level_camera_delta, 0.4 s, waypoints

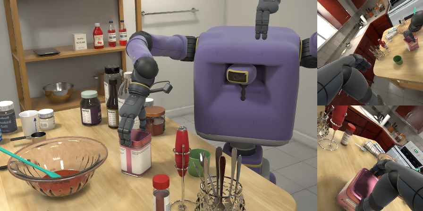R -78 436 991, 1 100 1, -52 1 -86, 76, tips 17 -3 106, 26 88 107, 7 88 107. L 312 167 1137, 0 100 0, 28 0 96, 83, tips 17 11 104, 26 -92 107, 7 -92 107. Camera 552, -1 33 94, 100 2 0

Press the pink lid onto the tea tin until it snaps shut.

R499494500501500500486t501534499i500475500m500486501 L499500499500500500500
